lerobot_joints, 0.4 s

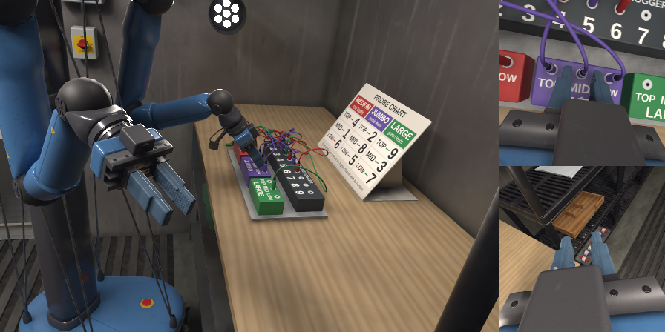R joints 17 0 143 0 -75 0, 524 -353 309, 89 -28 -37, -30 -95 0, 27. L joints 4 -21 133 -18 -81 28, 402 305 76, 48 34 -81, 57 -82 0, 27. Torso joints 676. Base. Camera 753 -704 581, -32 84 -44, 91 40 10
{"right_j1.pos": 17.0, "right_j2.pos": 0.1, "right_j3.pos": 143.3, "right_j4.pos": -0.3, "right_j5.pos": -74.9, "right_j6.pos": 0.0, "right_grip.pos": 29, "left_j1.pos": 3.9, "left_j2.pos": -20.7, "left_j3.pos": 133.4, "left_j4.pos": -17.8, "left_j5.pos": -81.0, "left_j6.pos": 28.3, "left_grip.pos": 29, "t1.pos": 676.4, "forward.pos": 0.0, "left.pos": 0.0, "turn_left.pos": 0.0}

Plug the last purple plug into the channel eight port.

{"right_j1.pos": 17.1, "right_j2.pos": 0.1, "right_j3.pos": 143.3, "right_j4.pos": -0.3, "right_j5.pos": -74.8, "right_j6.pos": 0.0, "right_grip.pos": 29, "left_j1.pos": 2.2, "left_j2.pos": -21.5, "left_j3.pos": 137.7, "left_j4.pos": -18.5, "left_j5.pos": -84.8, "left_j6.pos": 28.6, "left_grip.pos": 29, "t1.pos": 676.5, "forward.pos": 0.1, "left.pos": -0.1, "turn_left.pos": 0.0}
